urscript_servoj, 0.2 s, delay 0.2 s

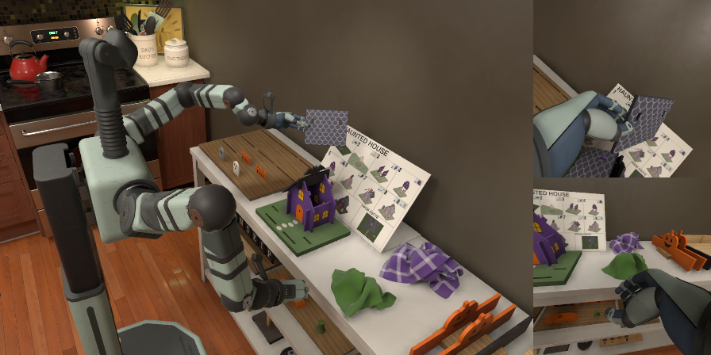R joints 153 47 -53 121 -53 1 -22, 401 -392 81, 30 64 -70, 91 -42 0, 28, tips 13 19 104, 18 59 106, 3 60 105, -10 60 102. L joints 108 21 94 90 56 44 51, 662 -7 343, 67 -72 -17, -68 -69 25, 0, tips 14 -33 104, 18 -47 103, 3 -45 101, -10 -55 103. Torso joints 727. Base. Camera -34 -1069 943, 39 75 -54, 90 -44 3
servoj([2.6738, 0.8176, -0.9226, 2.1167, -0.9317, 0.0230, -0.3896]) # right
rq_move(166) # right
set_thumb([0.013, 0.019, 0.104]) # right
set_index([0.018, 0.059, 0.106]) # right
set_middle([0.003, 0.060, 0.105]) # right
set_ring([-0.010, 0.060, 0.102]) # right
servoj([1.8819, 0.3736, 1.6415, 1.5723, 0.9691, 0.7723, 0.8914]) # left
rq_move(254) # left
set_thumb([0.014, -0.033, 0.104]) # left
set_index([0.018, -0.047, 0.103]) # left
set_middle([0.003, -0.045, 0.101]) # left
set_ring([-0.010, -0.055, 0.103]) # left
set_torso([0.727])
set_base([0.000, 0.000, 0.0000])

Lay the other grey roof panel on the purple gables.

servoj([2.6760, 0.8134, -0.9246, 2.1209, -0.9322, 0.0247, -0.3901]) # right
set_middle([0.004, 0.060, 0.105]) # right
servoj([1.8814, 0.3794, 1.6417, 1.5775, 0.9667, 0.7722, 0.8910]) # left
rq_move(255) # left
set_thumb([0.016, -0.053, 0.096]) # left
set_index([0.017, -0.038, 0.099]) # left
set_middle([0.004, -0.039, 0.098]) # left
set_base([-0.006, -0.078, 0.0563])
